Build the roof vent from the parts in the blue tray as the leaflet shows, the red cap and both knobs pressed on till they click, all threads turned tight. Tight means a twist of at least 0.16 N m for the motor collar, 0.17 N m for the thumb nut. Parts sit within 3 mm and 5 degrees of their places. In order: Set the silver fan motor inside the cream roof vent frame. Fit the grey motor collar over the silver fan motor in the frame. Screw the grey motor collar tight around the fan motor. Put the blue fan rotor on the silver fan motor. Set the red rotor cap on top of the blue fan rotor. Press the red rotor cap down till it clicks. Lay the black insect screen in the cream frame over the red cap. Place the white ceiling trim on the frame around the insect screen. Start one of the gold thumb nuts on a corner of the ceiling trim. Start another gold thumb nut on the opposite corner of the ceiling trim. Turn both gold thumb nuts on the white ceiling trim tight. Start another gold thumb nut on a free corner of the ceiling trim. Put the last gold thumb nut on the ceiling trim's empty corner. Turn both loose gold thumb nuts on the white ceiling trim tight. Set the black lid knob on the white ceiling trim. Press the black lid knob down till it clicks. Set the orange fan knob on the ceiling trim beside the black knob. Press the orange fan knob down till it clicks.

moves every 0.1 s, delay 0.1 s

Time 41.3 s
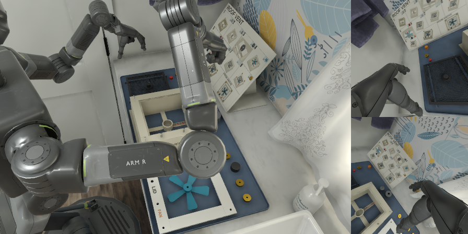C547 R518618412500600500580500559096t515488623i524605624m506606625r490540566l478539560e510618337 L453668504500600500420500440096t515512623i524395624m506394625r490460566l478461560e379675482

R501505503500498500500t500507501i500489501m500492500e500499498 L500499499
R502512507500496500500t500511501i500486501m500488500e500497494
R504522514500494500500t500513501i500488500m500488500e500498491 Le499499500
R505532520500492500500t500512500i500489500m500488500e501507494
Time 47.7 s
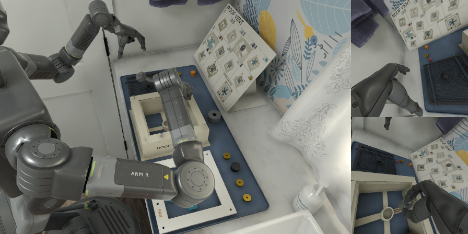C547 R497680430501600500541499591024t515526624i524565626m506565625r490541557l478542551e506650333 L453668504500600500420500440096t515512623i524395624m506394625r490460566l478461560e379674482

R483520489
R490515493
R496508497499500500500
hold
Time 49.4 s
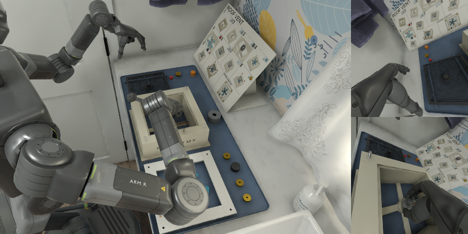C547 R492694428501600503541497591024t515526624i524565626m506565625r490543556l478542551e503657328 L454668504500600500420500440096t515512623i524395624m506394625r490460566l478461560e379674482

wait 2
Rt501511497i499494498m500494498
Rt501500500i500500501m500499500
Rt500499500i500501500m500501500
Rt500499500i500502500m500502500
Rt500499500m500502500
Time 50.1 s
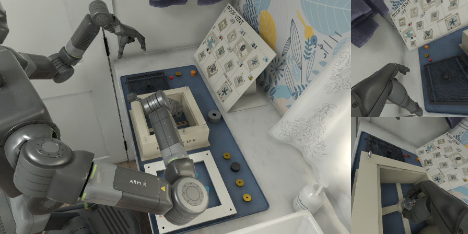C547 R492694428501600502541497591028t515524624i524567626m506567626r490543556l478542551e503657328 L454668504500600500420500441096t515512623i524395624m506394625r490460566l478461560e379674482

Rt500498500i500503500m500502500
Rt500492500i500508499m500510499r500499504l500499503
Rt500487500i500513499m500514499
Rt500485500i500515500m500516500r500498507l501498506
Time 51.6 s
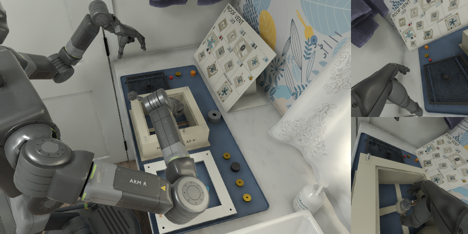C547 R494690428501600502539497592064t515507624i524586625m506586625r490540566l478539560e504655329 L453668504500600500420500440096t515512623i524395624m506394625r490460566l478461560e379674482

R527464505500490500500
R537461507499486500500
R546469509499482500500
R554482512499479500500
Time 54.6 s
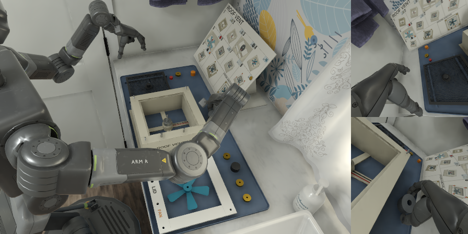C547 R539698438500600500482500598055t515512624i524581625m506582625r490540566l478539560e503649351 L454668504500600500420500440096t515512623i524395624m506394625r490460566l478461560e379674482

Rt500504500i500495500m500495500
Rt500504500i500495500m500495500
Rt500504500i500495500m500495500
Rt500499500i500499500m500495500
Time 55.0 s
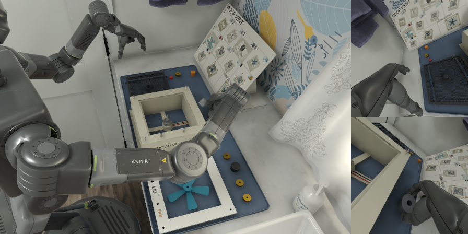C547 R539698438500600500482500598046t515515624i524576626m506576625r490540566l478539560e503649351 L454668504500600500420500440096t515512623i524395624m506394625r490460566l478461560e379674482

Rt500504500i500498500m500499500
Rt501513498i499495499m500496498r500501498l501500498
Rt501521496i499491498m500493497r500500497
Rt502521496i499490498m500491497r500500497l501500497
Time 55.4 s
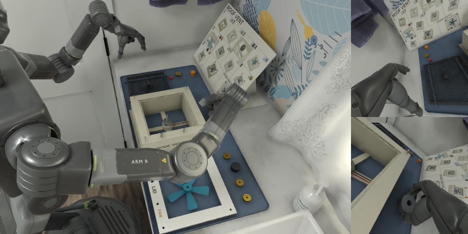C547 R539698438500600500482500598044t515517624i524576625m506575625r490540564l479539558e503649351 L454668504500600500420500440096t515512623i524395624m506394625r490460566l478461560e379674482

R499494499t502521496i499488498m500490497r500500497
R498486499r500500497l500500498
R494473498500496500500m499490498r500500497l500500498e505487496
R487461496500490500500r500500497l500501498e507482496
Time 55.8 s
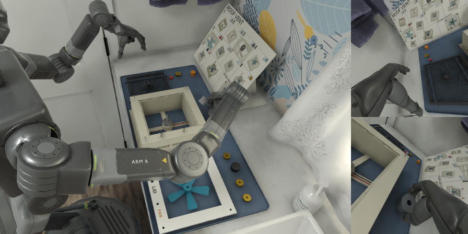C547 R538693438500600500480500598043t515517624i524575625m506575625r490540561l479539555e504647350 L454668504500600500420500440096t515512623i524395624m506394625r490460566l478461560e379674482

R480452495500484500500
R473449494500480500500r500501497l500501498
R468458492500475500500
R462475491500469501500
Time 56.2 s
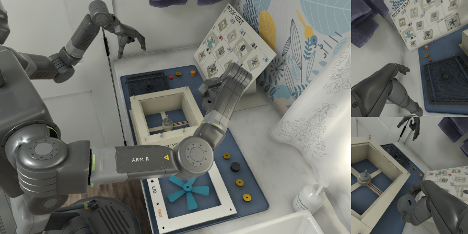C547 R528674436501600500455500589043t515517624i524575625m506574625r490541558l479541553e507640349 L453668504500600500420500440096t515512623i524395624m506394625r490460566l478461560e379674482

R457491490499466501500r499501499l500501498
R456499490499465500500
R456502490500465500500e498502510
R455504491500465501500r500501499e496504510
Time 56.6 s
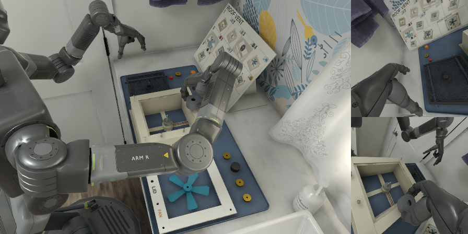C547 R511673432501600500418501557043t515517624i524575625m506574625r490542557l478542551e506641351 L454668504500600500420500440096t515512623i524395624m506394625r490460566l478461560e379674482

R456508490499465501500e495506512
R457514490499465501500e494508513
R465522492500472501500e493513511
R478531495500483501500e493517506
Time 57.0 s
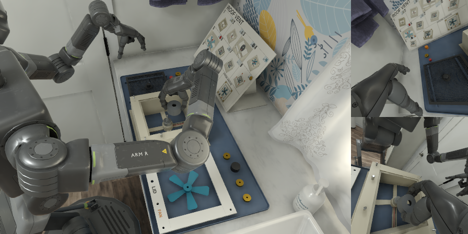C547 R495678428501600500401501514043t515517624i524575625m506574625r490542556l478542551e504644355 L453668504500600500420500441096t515512623i524395624m506394625r490460566l478461560e379674482

R491533497500493500500
R497527498
R500515499500500500500
R500506499
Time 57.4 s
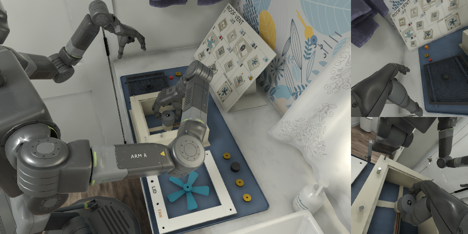C547 R492689428501600500400501508043t515517624i524575625m506574625r490542556l478542551e502650356 L454668504500600500420500440096t515512623i524395624m506394625r490460566l478461560e379674482

hold
R499499499
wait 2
R499503498
R498506498
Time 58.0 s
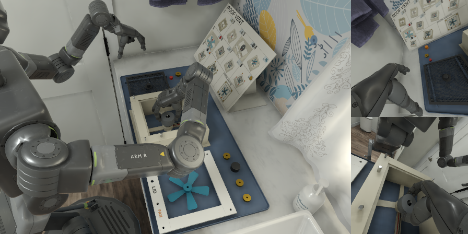C547 R492690428500600500400500508043t515517624i524575625m506574625r490542556l478542551e502650355 L453668504500600500420500441096t515512623i524395624m506394625r490460566l478461560e379674482

R498507498
R499506499
R500504499
hold
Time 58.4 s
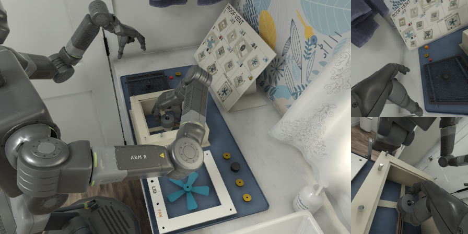C547 R492693428500600500400500508043t515517624i524575625m506574625r490542556l478542551e501651355 L453668504500600500420500440096t515512623i524395624m506394625r490460566l478461560e379674482

hold
Re503493500
Rt501520496r500501500e507483499
Re509476498
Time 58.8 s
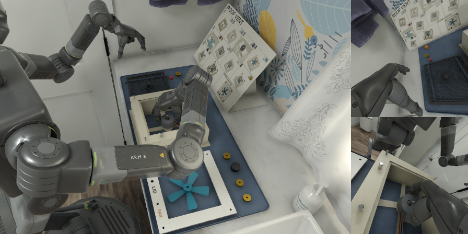C547 R492693428500600500400500508043t515516624i524575625m506574625r490542556l478542551e503648355 L453668504500600500420500440096t515512623i524395624m506394625r490460566l478461560e379674482

Re508474499
Re507474500
Re506472501
Re505472503
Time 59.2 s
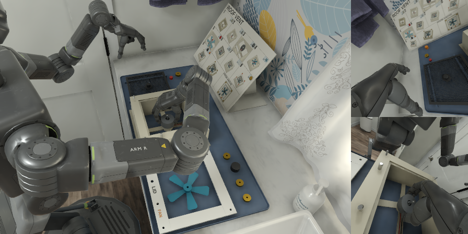C547 R492693428500600500400500508043t515516624i524575625m506574625r490543556l478542551e506637354 L453668504500600500420500440096t515512623i524395624m506394625r490460566l478461560e379675482

Re503473505
R499500499e501475505
Re500475507
Re499475508
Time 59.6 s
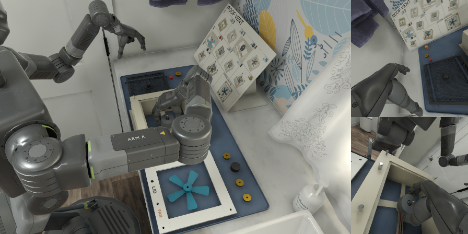C547 R492693428500600500400500508043t515516624i524575625m506574625r490543556l478542551e507626356 L453668504500600500420500440096t515512623i524395624m506394625r490460566l478461560e379674482

R499500499500501500500e498476507
R500500499500513500500e501481494
R500500499500527500500
R500500499500541500500e509497463
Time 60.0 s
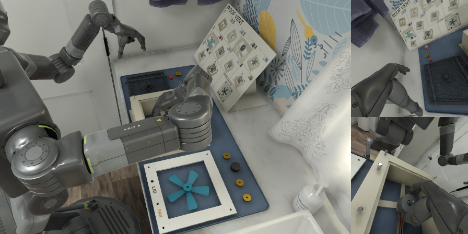C547 R492693428500600500402501520043t514516624i524575625m506574625r490543556l478542551e507618354 L453668504500600500420500441096t515512623i524395624m506394625r490460566l478461560e380674482

R500501498500550500500
R501500498501554500500e504479464
R500500499501552500500
R500500499501540500500
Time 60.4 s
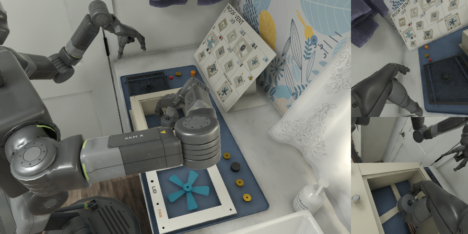C547 R492693428500600499437501578043t513517624i524575625m506574625r490543556l478542551e509611340 L453668503500600500420500440096t515512623i524395624m506394625r490460566l478461560e379674482

R500500499500523500500
R500500499500512500500t503519497m501491498
R499500499500509500500e494481509
R499500499500509500500
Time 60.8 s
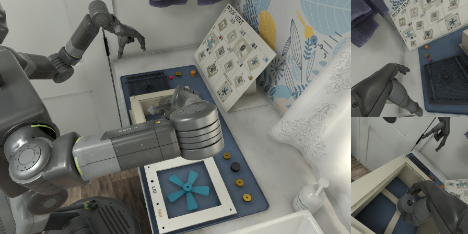C547 R492693428500600500465500594043t514517624i524575625m506574625r490543556l478542551e507602341 L453668504500600500420500440096t515512623i524395624m506394625r490460566l478461560e379674482

R499500499500509500500
R499500498500508500500
R499500498499508500500
R500500498499509499500t504520496i498490498
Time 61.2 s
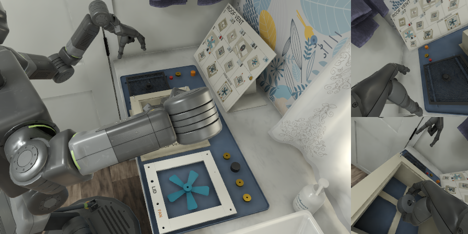C547 R492693428499600500477500597043t514517624i524575625m507574625r490543556l478542551e504594346 L453668504500600500420500441096t515512623i524395624m506394625r490460566l478461560e379674482

R500500498499509499500e491485513
R499500498500509500500e496494506
R499501498500508500500e499499501
R498501498500509500500
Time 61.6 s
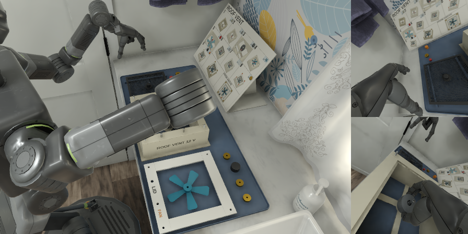C547 R492693428500600500490500599043t515517624i524575625m507574625r490543556l478542551e501590349 L453668504500600500420500440096t515512623i524395624m506394625r490460566l478461560e379674482

R498501498499515500500e514526480
R499501498499523500500
R500501498500528500500t505519497
R500500498500531500500
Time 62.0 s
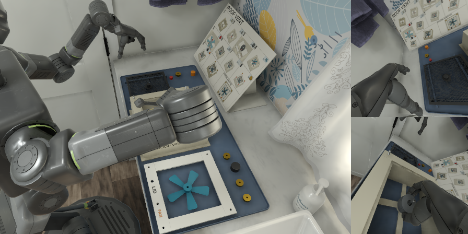C547 R492693428500600499513501599043t514517624i524575625m507575625r490543556l478542551e507602340 L454668504500600500420500441096t515512623i524395624m506394625r490460566l478461560e379674482

R499500498500539500500e505524505
R499501499500549500500e501518522
R499501499500555500500
R499500499500556500500e493511543
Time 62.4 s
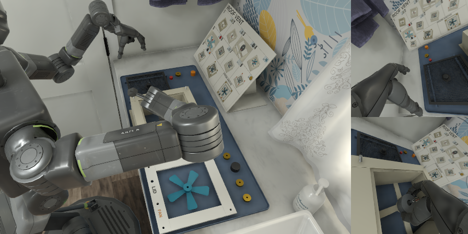C547 R493693427499600500566500575043t516517624i524575625m507574625r490543556l478542551e508609347 L453668503500600500420500440096t515512623i524395624m506394625r490460566l478461560e379674482

R499500499499557500500
R499500499499557500500e486512547
R498500498499558500500
R498500499499557500500e485519538
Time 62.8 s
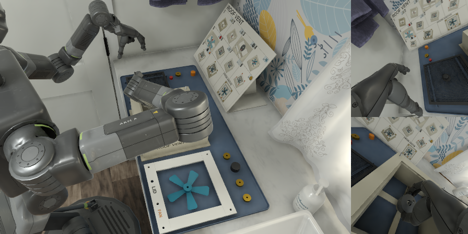C547 R493693427499600501600501506043t515516624i524575625m507574625r490543556l478542551e503614364 L453668504500600500420500441096t515512623i524395624m506394625r490460566l478461560e379674482

R498500499499557500500
R498500499499555500500e486518527
R498500499499542501500
R499500499499526501500e493507512
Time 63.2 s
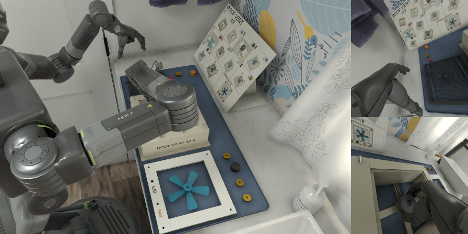C547 R492693427500600501576500435043t515516624i524575625m507574625r490543556l478542551e498621375 L453668504500600500420500440096t515512623i524395624m506394625r490460566l478461560e380674482

R499500499500517501500e495499508
R499500499500515500500e495495507
R499500499500515501500e495494507
R499500499500514501500
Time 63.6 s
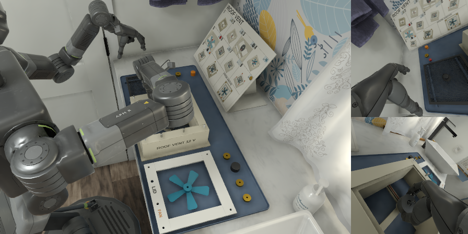C547 R492693427501600501557500418043t515516624i524575625m507574625r490543556l478542551e496620378 L453668504500600500420500440096t515512623i524395624m506394625r490460566l478461560e380674482

R497501499500513501500e493488509
R497501499499514501500e480460519
R498501499499519501500e466444528
R499500499500523501500e461453530
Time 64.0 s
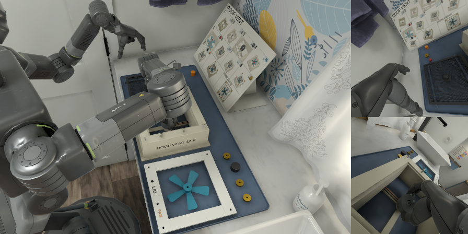C547 R492693427501600500540500408043t516516624i524575625m507574625r490543556l478542551e489607385 L454668504500600500420500440096t515512623i524395624m506394625r490460566l478461560e379674482

R500500499501523501500e467472524
R500500499501515501500
Re492497506
R500500499500502501500
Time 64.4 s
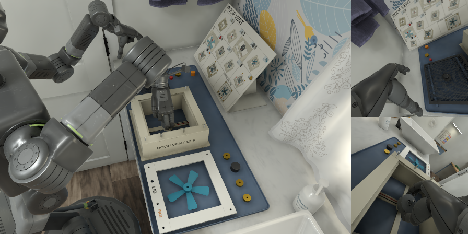C547 R492693427501600501515500401043t515516624i524575625m507574625r490543556l478542551e480599391 L453668504500600500420500440096t515512623i524395624m506394625r490460566l478461560e380674482

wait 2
Rt502510499i499495500m500496499
Rt501500500i500499500m500499500
Rt500499500i500501500m500501500
Rt500499500i500502500m500502500
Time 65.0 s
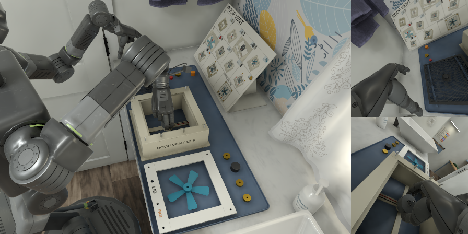C547 R492693427501600500514500401046t514514624i524576625m506575626r490543556l478542551e480599391 L453668504500600500420500440096t515512623i524395624m506394625r490460566l478461560e380674482

Rt500499500i500502500m500502500
Rt501498500i500503500m500503500
Rt501495500i500505500m500507500r500498503l500499503
Rt500497500m500505500r500497504
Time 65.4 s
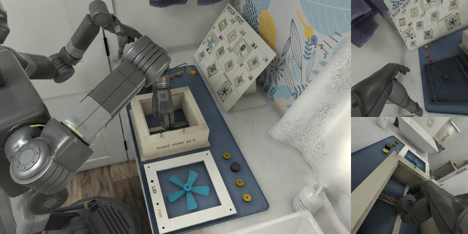C547 R492694427500600500514500401053t515512624i524579625m507580626r490542557l478541551e480600391 L453668504500600500420500441096t515512623i524395624m506394625r490460566l478461560e380674482

Rt500499500r500498506l501498506
Rt500501500
R500499499500492500500l500500503e502500498
R500499498500478500500r500500502l500500502e508499492
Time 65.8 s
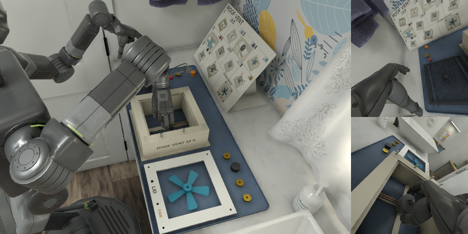C547 R492693427500600500518500402056t515511624i524582625m507582626r490540563l479540557e480599391 L453668504500600500420500440096t515512623i524395624m506394625r490460566l478461560e380674482

R500499497500464501500r500500502l500500502e517502485
R501498498500453501500r500500502e525506477
R502498499500447500500r500500502e530511471
R502498499501445500500e534517464
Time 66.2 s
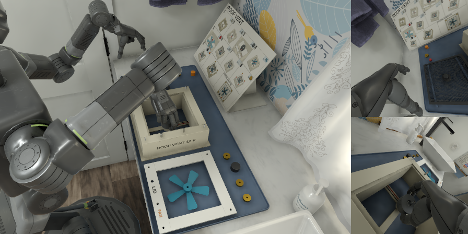C547 R492693427499600499571500430056t515511624i524582625m507582626r490540565l478539559e489601382 L453668504500600500420500441096t515512623i524395624m506394625r490460566l478461560e380674482

R501499500501444500500e535523459
R501499500501445500500e532523456
R501498500502445499500
R501498500502445499500
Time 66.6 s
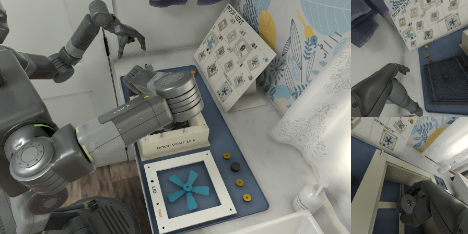C547 R493693427498600500600502501056t515511624i524582625m507582626r490540566l478540559e502609365 L454668504500600500420500441096t515512623i524395624m506394625r490460566l478461560e379674482

R501498500501444499500
R500500499500444500500e512493456
R501500499500444500500e509489456
R501499499501444500500
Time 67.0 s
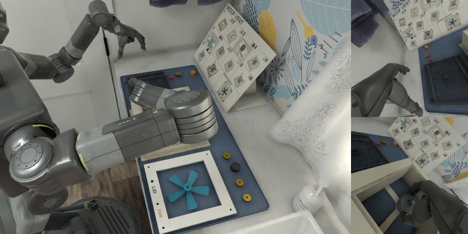C547 R493693427499600499569501572056t515511624i524582625m507582626r490540566l478540559e507605348 L453668504500600500420500440096t515512623i524395624m506394625r490460566l478461560e379674482

R501499499501451500500e500485476
R501499500501465501500
R500499501500475501500
R499499500500478500500
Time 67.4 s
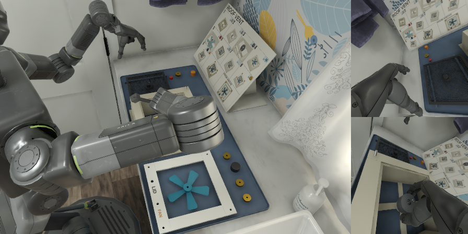C547 R493693427499600499520501598056t515511624i524582625m507582626r490540566l478540559e506599342 L454668503500600500420500440096t515512623i524395624m506394625r490460566l478461560e380674482

R499499499500478500500
R501499499501481500500e487476519
R502498500501486500500e496493506
R500499500501489500500
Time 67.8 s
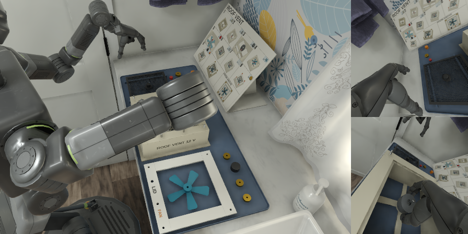C547 R493693428499600500494500600056t515511624i524582625m507582626r490540566l478540559e502591348 L453668504500600500420500440096t515512623i524395624m506394625r490460566l478461560e380674482

R499499499500489500500
R499499498500489500500
R499499498500490500500
R499499499500490500500
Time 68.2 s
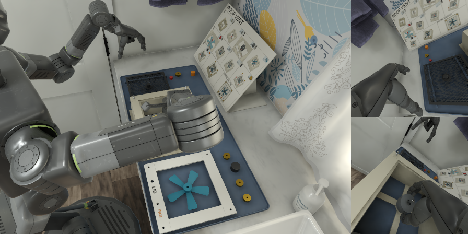C547 R493693428499600500480500598056t515511624i524582625m507582626r490540566l478540559e507602340 L454668503500600500420500441096t515512623i524395624m506394625r490460566l478461560e380675482

R499499500500490500500e507527488
R499499500500490500500
R499499499500490500500
R500499499500490500500e503521494 Le499500500
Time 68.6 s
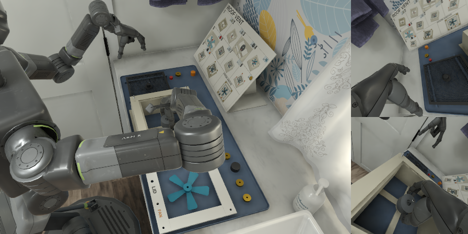C547 R493693428499600499466501594056t515511624i524582625m507582626r490540566l478540559e509611336 L454668504500600500420500440096t515512623i524395624m506394625r490460566l478461560e380675482

R499499499500484500500e503529496
R499499499501470500500e502545500
R499500499501457500500
R500500499500450500500
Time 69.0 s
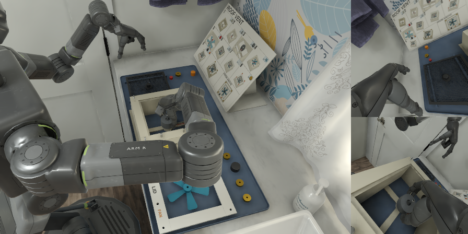C547 R493693428500600499433500574056t515511624i524582625m507582626r490540566l478540559e510626337 L453668503500600500420500440096t515512623i524395624m506394625r490460566l478461560e379674482

R498498500500446500500
R497499500500444500500
R498499499501443500500e486504552
R498499499500443500500e482495552
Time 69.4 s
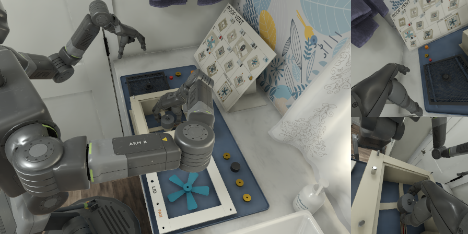C547 R492693428499600500400499507056t515511624i524582625m507582626r490540566l478540559e506632356 L454668504500600500420500440096t515512623i524395624m506394625r490460566l478461560e379674482

R499498498500445499500
R499499498500452499500e482493541
R500498498500461499500
R501498499500476499500
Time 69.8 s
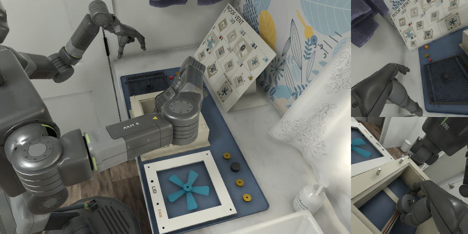C547 R492693428499600500418499442056t515511624i524582625m507582626r490540566l478540559e499629372 L453668504500600500420500441096t515512623i524395624m506394625r490460566l478461560e379674482

hold
hold
R500499498
hold
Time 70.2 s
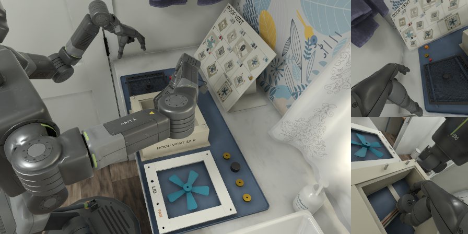C547 R492693428499600500423500436056t515511624i524582625m507582626r490540566l478540559e498629373 L453668504500600500420500441096t515512623i524395624m506394625r490460566l478461560e379674482

Rt500505500i500495500m500495500
hold
Rt500505500i500495500m500495500
Rt500504500i500495500m500494500
Rt500499500i500499500m500498500
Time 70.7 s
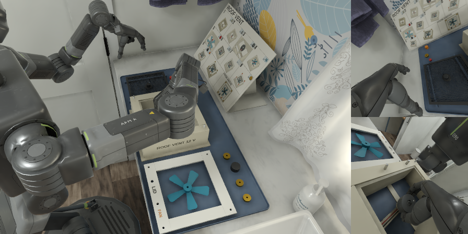C547 R492693428499600500423500436047t515515625i524577626m506576626r490540566l478540559e498629373 L453668504500600500420500440096t515512623i524395624m506394625r490460566l478461560e379674482

Rt500506499i499497499m500497499r500500499
Rt501514498i499494499m500494498r500500497l501500498
Rt501519496i499491498m500491497
Rt501518497r500500497l501500497
Rt501519497i499489499m499490498r500500497
Rr500500497l500500498
